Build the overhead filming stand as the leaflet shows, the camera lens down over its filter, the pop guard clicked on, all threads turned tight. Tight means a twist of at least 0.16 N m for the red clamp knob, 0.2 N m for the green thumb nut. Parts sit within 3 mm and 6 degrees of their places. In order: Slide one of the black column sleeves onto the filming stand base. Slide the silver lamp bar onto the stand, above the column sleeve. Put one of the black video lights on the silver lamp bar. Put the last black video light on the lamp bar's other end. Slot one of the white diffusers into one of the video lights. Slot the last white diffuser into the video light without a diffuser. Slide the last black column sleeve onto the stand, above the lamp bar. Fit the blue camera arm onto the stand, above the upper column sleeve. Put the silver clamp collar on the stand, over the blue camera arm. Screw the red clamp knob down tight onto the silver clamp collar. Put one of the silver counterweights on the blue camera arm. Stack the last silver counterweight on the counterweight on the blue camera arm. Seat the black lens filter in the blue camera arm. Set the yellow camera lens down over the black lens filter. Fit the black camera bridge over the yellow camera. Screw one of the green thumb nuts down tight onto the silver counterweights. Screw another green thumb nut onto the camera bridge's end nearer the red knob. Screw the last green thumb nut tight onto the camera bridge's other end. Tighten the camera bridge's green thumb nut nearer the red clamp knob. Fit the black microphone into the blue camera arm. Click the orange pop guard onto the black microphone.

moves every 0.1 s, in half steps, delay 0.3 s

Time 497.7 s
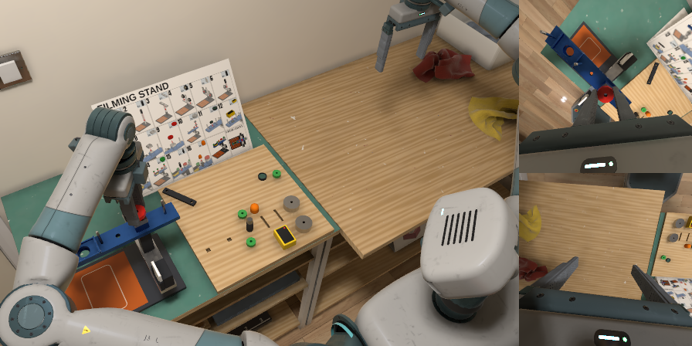C550 R598695517500600500411500455128e654651457 L434717404500600500528500596036e419672322

L504498498500634500500e499508509
L504498498500626500500
L504498498500588500500
hold
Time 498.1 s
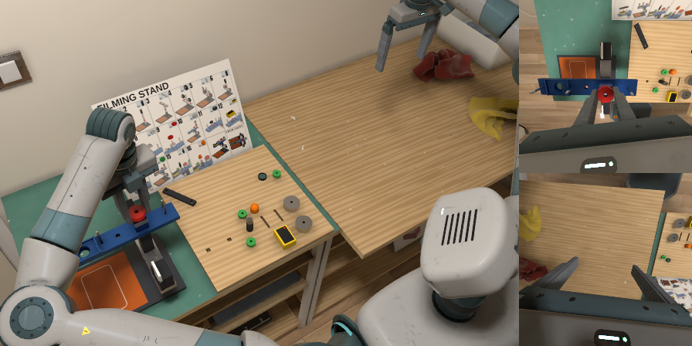C550 R598696517500600500410500455128e654651457 L434717404500600500588500547036e419673323

hold
L504498498500504500500
hold
hold
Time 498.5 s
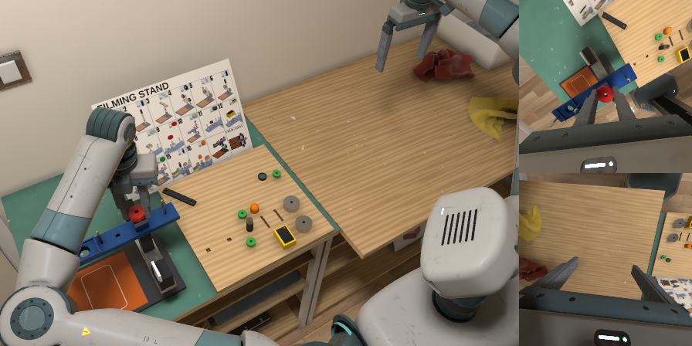C550 R598696517500600500411500455128e654651457 L434717404500600500599500511036e419674323

L504498498500492500512
L504498498500478500500
L501498497500440500500
L501498497500402500500e502492506
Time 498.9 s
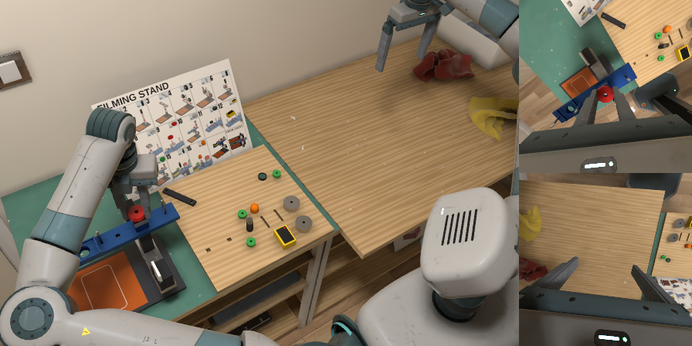C550 R598696517500600500411500455128e654651457 L434717404500600500599500511047e419674323

L501498497500374500500
L501498497500364500500e503486503
L501498497500362500500
L502496499500362500500
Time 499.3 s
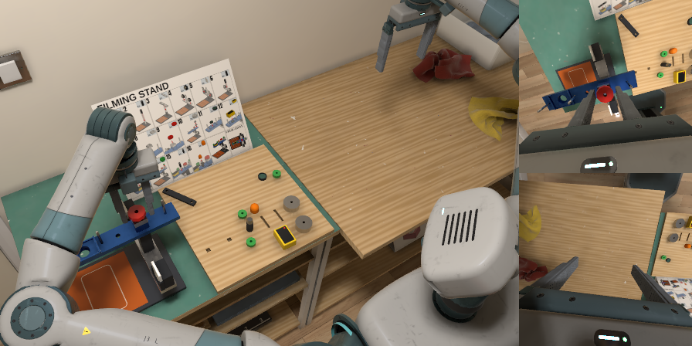C550 R598696517500600500410500455128e654651457 L434717404500600500583500556048e419673323

L502498499500362500500e503486503
L502498499500362500500
L501498497500360500500
L501498497500360500500e503488503
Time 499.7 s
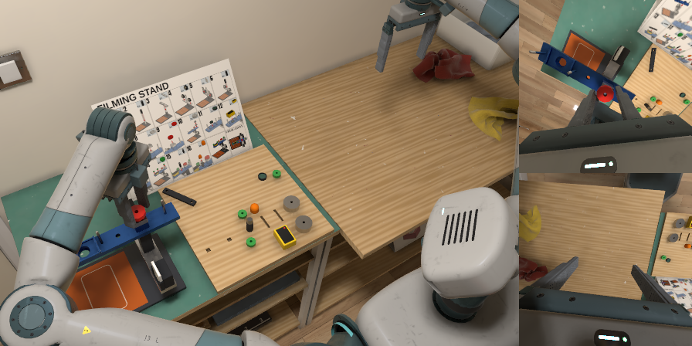C550 R598696517500600500411500455128e654651457 L434717404500600500514500599048e420671322

L501498497500360500500
L502498499500362500500
L504498498498362501500e504486505
L502498499498362501500
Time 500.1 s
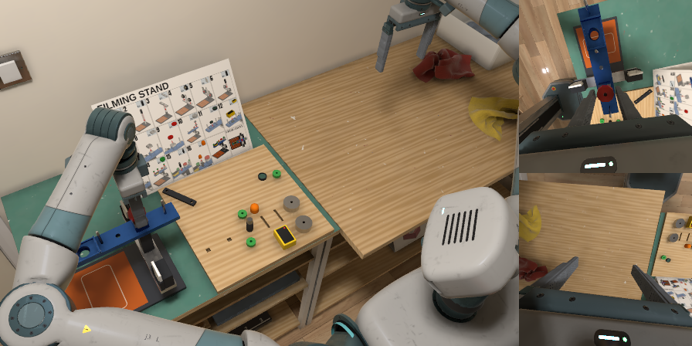C550 R598696517500600500411500455128e654651457 L434717404500600500436500577048e420669321

L502496499500362500500
L501498497500362500500e504486500
L501498497500360500500
L501498497500360500500
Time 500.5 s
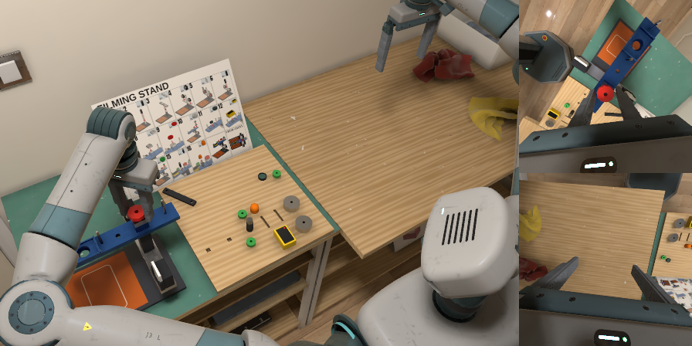C550 R598696517500600500411500455128e654651457 L434717404500600500400500504048e420667321

L502498499500360500500e504486500
L502498499500362500500
L502498499500362500500
L503498497500362500500e504484500
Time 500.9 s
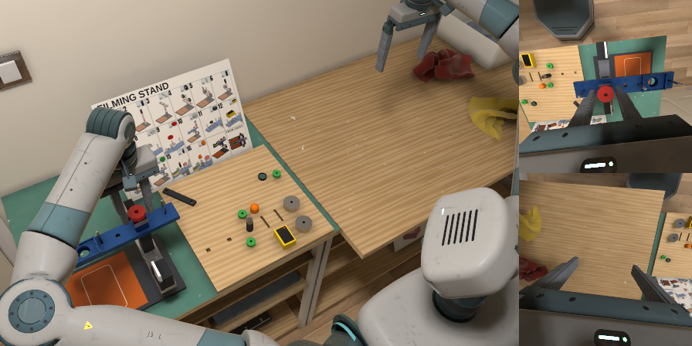C550 R598696517500600500410500455128e654651457 L434717404500600500430500429048e421665320

L501498497500362500500
L501496497501362502500
L502498499500360500500e507482501
L502498499500368500500
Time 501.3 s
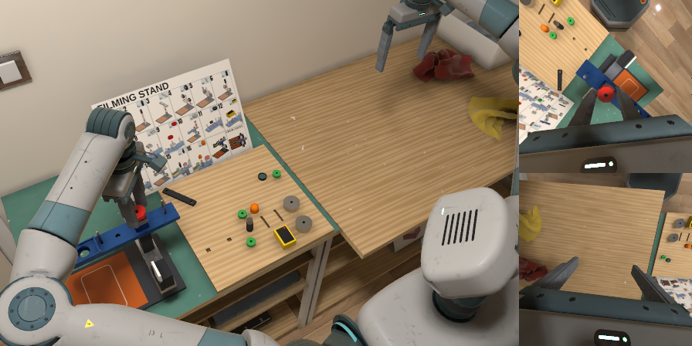C550 R598696517500600500411500455128e654651457 L434717404500600500506500400048e422662320

L502498499500406500500
hold
hold
L501498497500498500460
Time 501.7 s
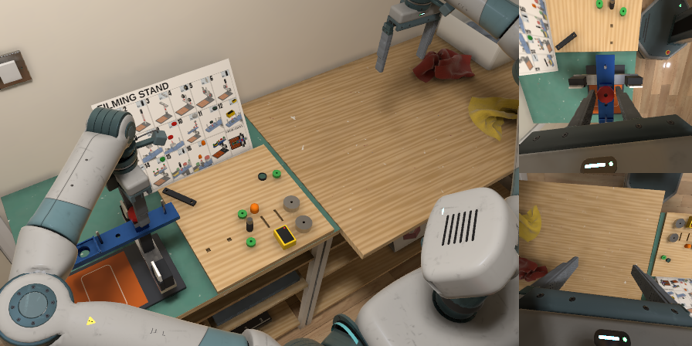C550 R598696517500600500410500455128e654651457 L434717404500600500573500432048e423659319

L501498497500500500460
L501498497500500500463
hold
L501498497500508500500
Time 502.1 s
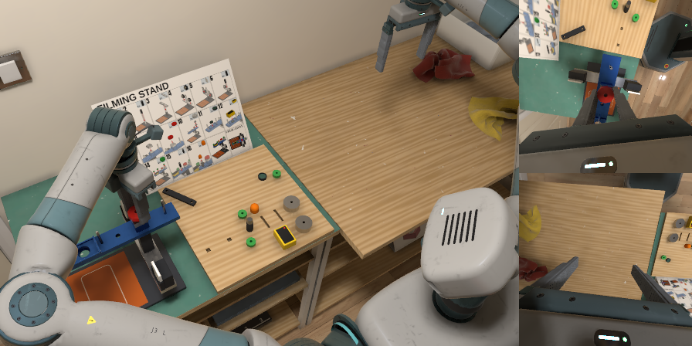C550 R598696517500600500411500455128e654651457 L434717404500600500578500437036e423659319

L501498497500544500500
L501498497500586500500
L501498497500616500500e496512506
L501498497502626499500
L499498498502628499500
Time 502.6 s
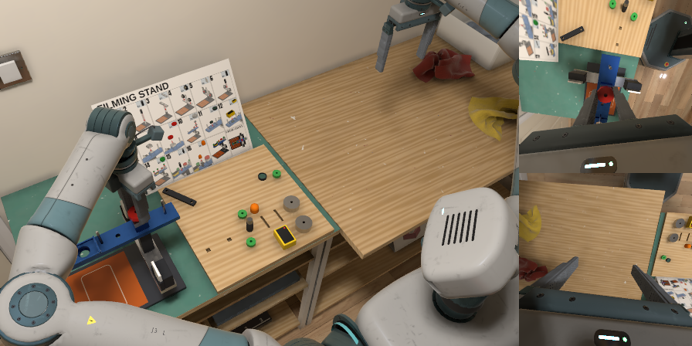C550 R598696517500600500411500455128e654651457 L434717404500600500568500427036e422660320

L500498500502630499500e497514508
L500498500502630499500
L500498500502630499500
L500498500502630499500e497512508
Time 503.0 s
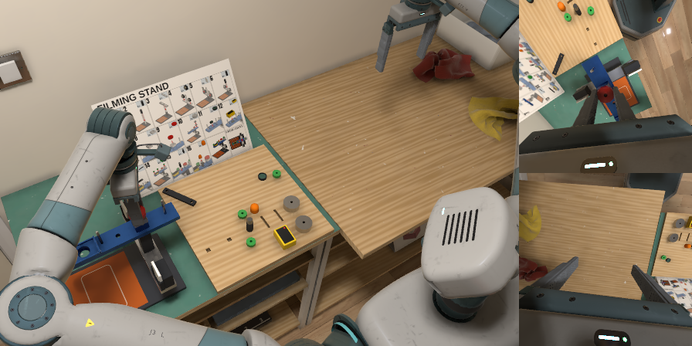C550 R598696517500600500411500455128e654651457 L435717403500600500500500400036e422663320

L500498500502632499500
L501498502502632499500
L501498502500632500500e498512510
L501498502499630498500
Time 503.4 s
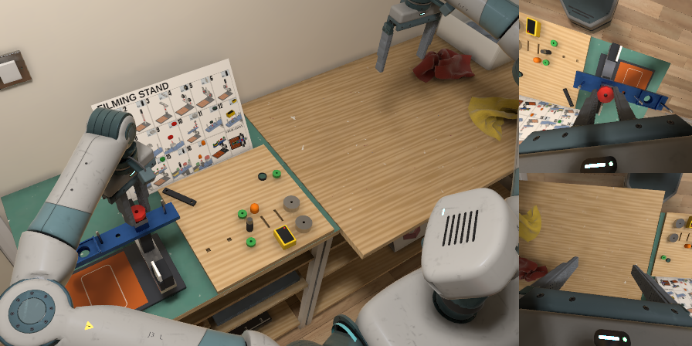C550 R598695517500600500411500455128e654651457 L434717403500600500429500429036e421665320

L503498501499630498500
L503498501499630498500e498512512
L503498503501630497500
L503498503501630497500e499508509
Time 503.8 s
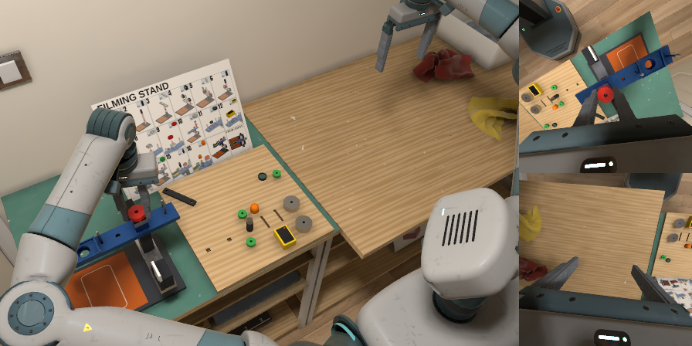C550 R598695517500600500411500455128e654651457 L434717403500600500400500500036e420667321

L505498502499630498500
L505498502499632498500
L505498502499632498500e498510512
L504498500499632498500
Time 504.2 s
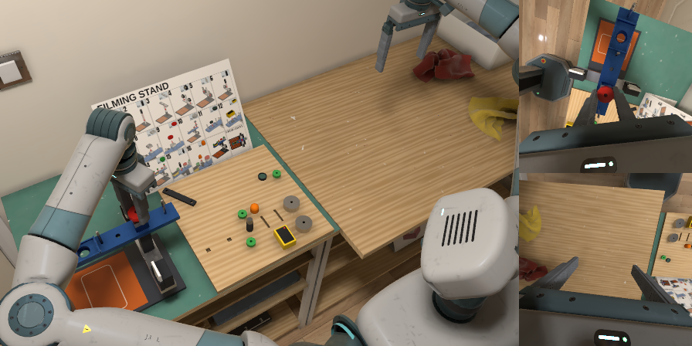C550 R598696517500600500411500455128e654651457 L434717403499600500429500570036e420669321

L506498500499630498500
L506498500499630498500e499510509
L506498500499630498500
L506498500499632498500
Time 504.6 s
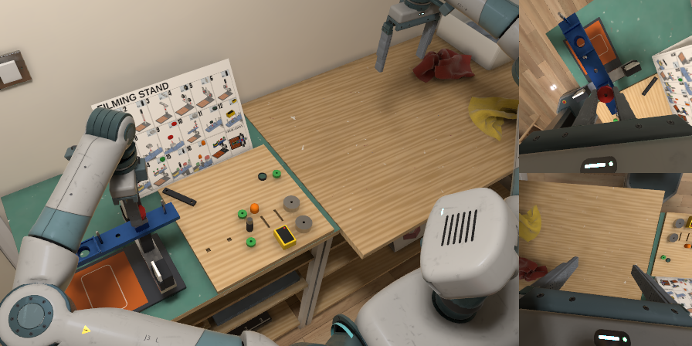C550 R598695517500600500411500455128e654651457 L434718403499600500500500600036e419671322

L506498498499632498500e499508509
L506498498499632498500
L506498498500624500500
L506498498500586500500
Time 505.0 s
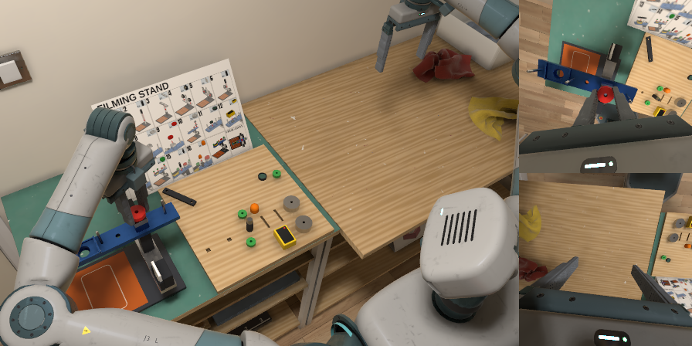C550 R598696517500600500410500455128e654651457 L434718404500600500571500571036e419673323

L503498497500546500500
L503498497
hold
hold
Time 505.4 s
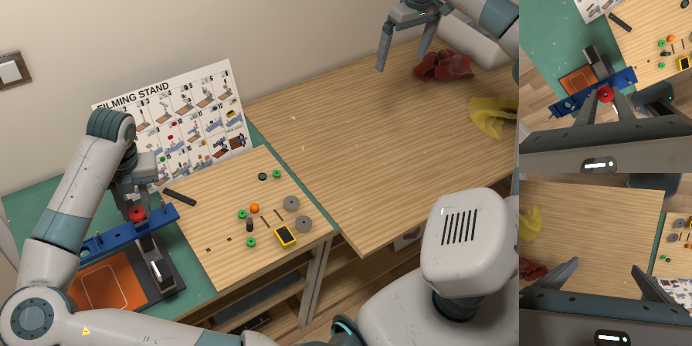C550 R598696517500600500410500455128e654651457 L434718404500600501599500514036e419675323

L503498497500486500512
L503498497498466501500
L503498497500430500500e502490506
L502498499500396500500
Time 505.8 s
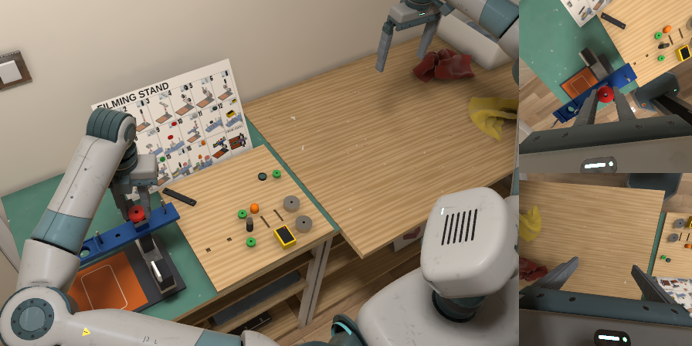C550 R598696517500600500410500455128e654651457 L434718404500600501600500510036e419675323

L502498499500372500500
L502498499500364500500e503488503
L502498499500362500500
L502498499500362500500
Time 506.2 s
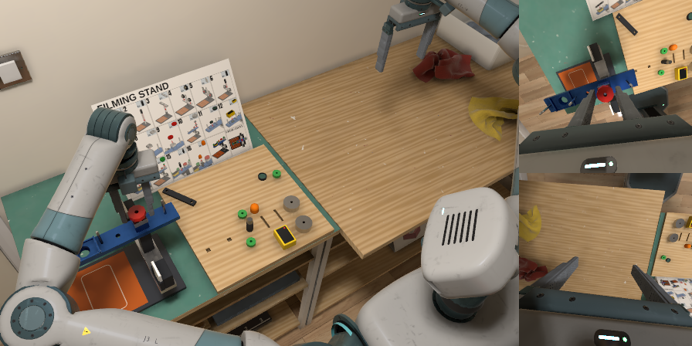C550 R598696517500600500411500455128e654651457 L434718404500600500586500552048e419673323

L503498497500360500500e503488501
L501498497500360500500
L501498497500360500500
L501498497500362500500e504486505
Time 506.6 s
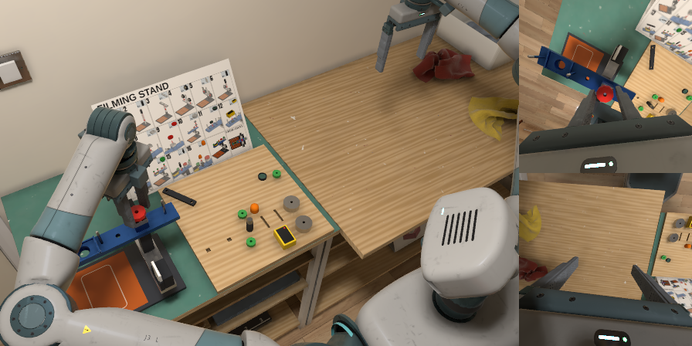C550 R598696517500600500410500455128e654651457 L434718404500600500520500598048e420672322

L502498499500362500500
L502498499500362500500
L501498497500362500500e504486505
L501498497500360500500
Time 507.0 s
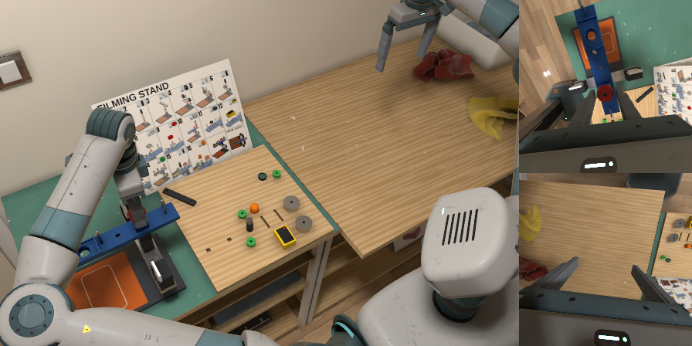C550 R598696517500600500410500455128e654651457 L434718404500600500440500580048e420669321

L502496499500360500500
L504498498500360500500e505484502
L504498498500362500500
L501498497500362500500
